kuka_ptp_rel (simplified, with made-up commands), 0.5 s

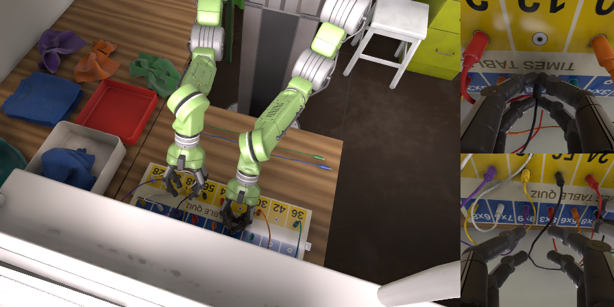R joints -12 8 30 75 146 102 64, 643 -95 165, 47 5 -88, -10 99 0, 26, tips 18 -21 147, 18 21 147, -18 21 146, -18 -21 147. L joints -18 12 20 63 149 74 89, 662 55 73, 55 -1 -83, 0 100 -1, 0, tips 18 6 147, 18 -6 148, -18 -9 147, -18 8 147. Torso joints 750. Base. Camera 911 99 942, -46 -13 -88, -30 95 2

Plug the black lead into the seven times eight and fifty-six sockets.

R: PTP_REL {A1 0.07, A2 0.53, A3 -0.29, A4 -0.56, A5 0.18, A6 -0.26, A7 0.07}
R: GRIP(26.7)
L: PTP_REL {A1 0.11, A2 0.85, A3 -1.30, A4 -1.42, A5 0.67, A6 -2.13, A7 0.94}
